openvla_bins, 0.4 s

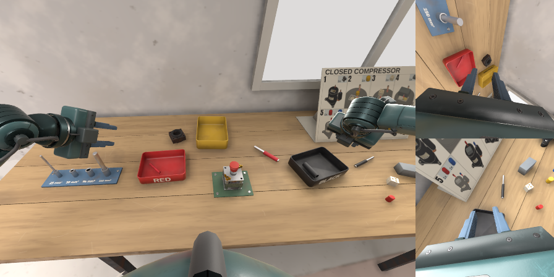R 446 3 565, 48 27 83, 65 52 -55, 36. L -274 -9 494, 27 5 96, 19 -98 -1, 34. Base. Head 0 42. Camera 526, 0 -74 -67

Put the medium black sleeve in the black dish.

185 154 151 129 162 156 83 172 124 122 103 152 85 79 128 128 128 128 128
